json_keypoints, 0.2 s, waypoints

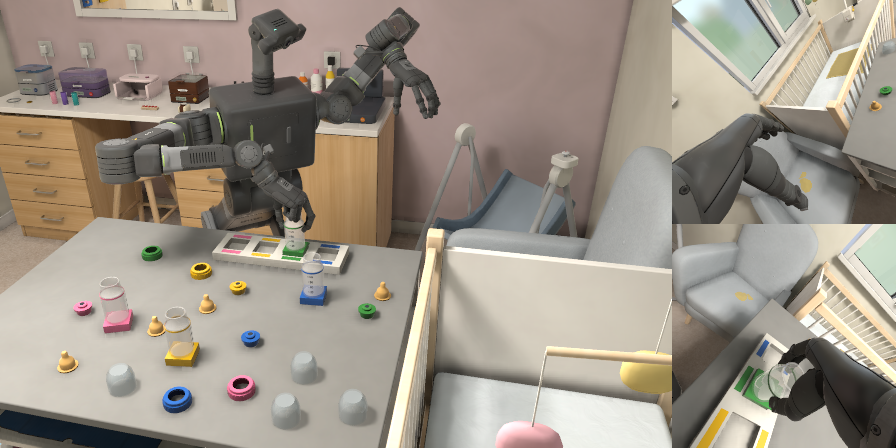R 418 -70 105, 0 0 -100, 63 78 0, 44, tips 14 17 124, 24 75 125, 6 75 125, -10 43 56, -22 41 51. L 401 288 346, 17 4 -98, -96 -20 -17, 96, tips 15 12 123, 21 -106 124, 4 -106 125, -13 -107 122, -28 -104 102. Base. Camera 1711 -570 848, -79 38 -47, 44 90 -2
{"right": {"points": [418.0, -70.2, 224.7, 398.2, -94.8, 104.7, 438.4, -45.4, 104.8], "thumb": [14.2, 16.8, 124.4], "index": [23.6, 75.5, 125.3], "middle": [6.2, 75.4, 125.2], "ring": [-10.0, 43.2, 55.7], "little": [-22.0, 41.4, 50.8]}, "left": {"points": [380.9, 284.1, 463.8, 345.4, 276.5, 335.5, 457.2, 300.1, 355.7], "thumb": [15.0, 12.0, 123.1], "index": [21.1, -105.6, 124.2], "middle": [4.0, -106.2, 125.3], "ring": [-12.6, -106.9, 121.5], "little": [-28.2, -104.4, 102.2]}, "base": [0.0, 0.0, 0.000]}

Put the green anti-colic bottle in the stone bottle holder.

{"right": {"points": [417.0, -70.9, 211.9, 401.8, -90.0, 91.8, 432.6, -52.1, 91.9], "thumb": [16.5, 48.8, 115.4], "index": [21.7, 58.8, 121.5], "middle": [5.8, 59.5, 120.2], "ring": [-10.1, 43.4, 55.6], "little": [-21.5, 41.5, 51.1]}, "left": {"points": [380.8, 284.0, 464.0, 345.4, 276.5, 335.7, 457.2, 300.1, 355.9]}, "base": [0.0, 0.1, 0.000]}
